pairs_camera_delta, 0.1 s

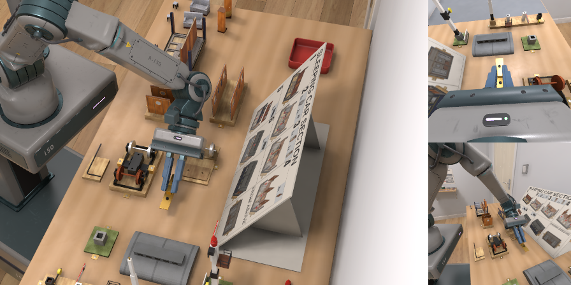R -97 97 1379, -21 98 -5, -96 -20 18, 11. Camera 1190, -1 -64 -77

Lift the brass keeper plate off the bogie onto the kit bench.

position x=+13 y=+22 z=+9 rotation rx=-0.1 ry=-0.1 rz=-0.4 grip=-11
